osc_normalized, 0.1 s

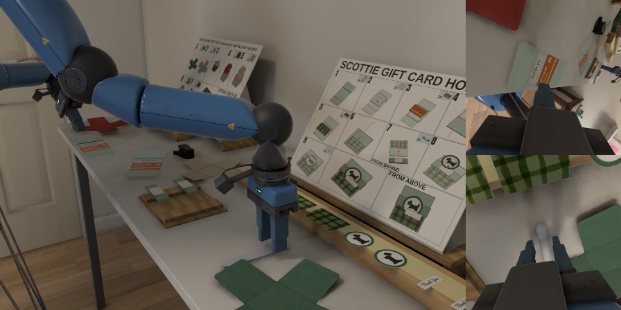R 386 -627 27, 5 -1 -100, -31 -95 0, 35. L 449 224 56, -1 -72 -69, -1 -69 72, 0. Base. Camera -162 -1059 452, 67 65 -35, 70 -72 -1

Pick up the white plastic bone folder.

[0.001, -0.002, -0.018, 0.000, 0.000, 0.000, 0.26, 0.000, 0.000, 0.000, 0.000, 0.000, 0.000, 1.00, 0.000, 0.000, 0.000]
